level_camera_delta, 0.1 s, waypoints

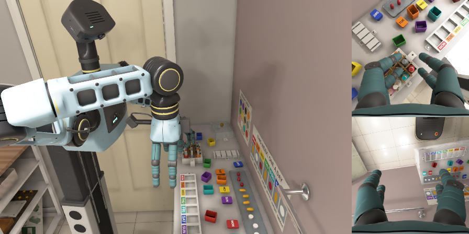R -36 375 476, 0 100 0, 14 0 99, 112, tips 19 -66 131, 19 66 131, -19 66 131, -19 -66 131. L 23 717 1061, 40 82 -42, -72 -1 -70, 32, tips 18 24 131, 19 -24 131, -19 -24 131, -19 25 131. Base. Camera 831, -2 46 89, 100 5 0

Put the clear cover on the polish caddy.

R500500500r500500500 L501499499501499499501t500500500i500500500m500500500r500500500 B500501500
